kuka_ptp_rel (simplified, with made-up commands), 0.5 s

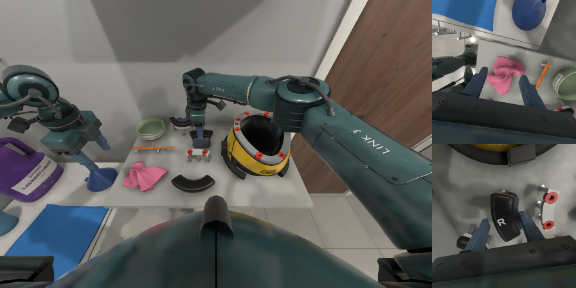R joints 91 -10 -103 43 -80 82 -40, 552 63 80, 0 -1 -100, -100 -4 0, 57. L joints 93 78 -87 120 -87 94 -47, 369 340 149, 0 0 -100, 100 0 0, 60. Torso joints 432. Base. Head 0 47. Camera 109 0 479, 68 0 -73, 0 -100 0

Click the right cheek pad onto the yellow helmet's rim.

R: PTP_REL {A1 -0.08, A2 -0.11, A3 -0.02, A4 -0.21, A5 0.00, A6 0.01, A7 -0.12}
R: GRIP(14.0)
L: PTP_REL {A1 -0.01, A2 -0.04, A3 -0.01, A4 -0.07, A5 0.00, A6 0.00, A7 -0.03}
